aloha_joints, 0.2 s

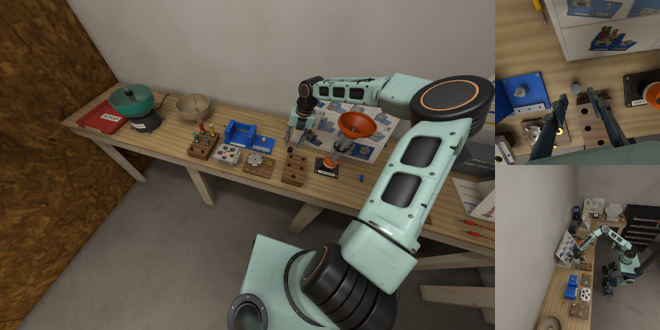R joints 24 61 60 87 -56 65 -136, 578 119 78, 0 0 -100, 7 -100 0, 48. Torso joints 353. Base. Camera -12 158 678, 54 18 -82, 32 -95 0
[0.417, 1.067, 1.043, 1.522, -0.982, 1.138, -2.381, 0.34, 0.353, 0.000, 0.000, 0.000]

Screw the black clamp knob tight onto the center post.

[0.395, 1.101, 1.016, 1.501, -1.001, 1.115, -2.380, 0.34, 0.353, 0.000, 0.000, 0.000]
